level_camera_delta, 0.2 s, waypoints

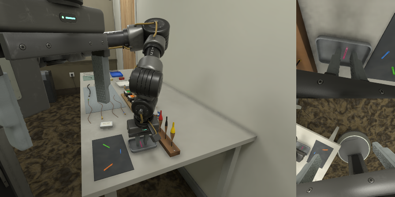R -99 93 176, 0 100 0, -43 0 -90, 110. L -23 403 494, -7 96 27, -96 0 -28, 20. Camera 1187, 0 39 92, 100 -1 0

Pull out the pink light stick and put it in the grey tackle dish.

R500500500 L500484500499500500500
